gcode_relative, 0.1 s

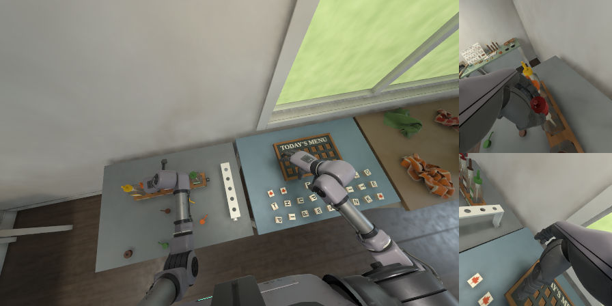R 350 -330 1091, 0 0 -100, 91 42 0, 96, tips 15 -12 123, 26 105 124, 5 106 125, -16 106 122, -40 102 103. L 446 320 983, 20 0 -98, 0 -100 0, 30, tips 15 -23 124, 22 -68 125, 5 -67 125, -12 -43 56, -28 -40 51. Base. Camera 215 -11 1789, 35 -7 -93, -20 -98 0

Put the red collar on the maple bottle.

T2 G91 G1 X-0.4 Y0.2 Z-1.5 A0.0 B0.0 C5.0 S15.3
T2 M100 (thumb) 0.0 -2.4 -1.3
T2 M100 (index) 0.0 2.0 -1.0
